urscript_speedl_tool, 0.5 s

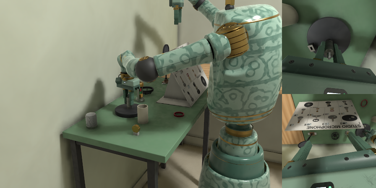R 194 118 1507, 0 100 0, -26 0 -96, 110. L -74 473 1249, 0 100 1, -77 -1 64, 23. Base. Camera 528, -1 33 94, 100 3 0

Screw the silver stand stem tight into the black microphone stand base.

speedl(in_tool([0.000, 0.000, 0.000, 0.00, 0.00, 0.00]), a=5) # right
rq_move(0) # right
speedl(in_tool([0.001, 0.001, 0.000, -0.01, 0.00, 0.00]), a=5) # left
rq_move(169) # left
set_base([0.000, 0.000, 0.000])
